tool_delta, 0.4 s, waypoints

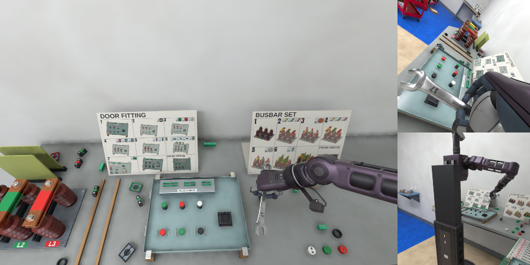R 193 573 244, -1 100 0, -98 -1 22, 5, tips 14 25 91, 15 49 90, 5 38 53, -9 36 48, -18 32 46. Base. Head -9 49. Camera 821, 0 75 66, 100 0 0

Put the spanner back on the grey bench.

R501501499500500500495t501509495i501493497m500500501r500500500l501500500 B513411514
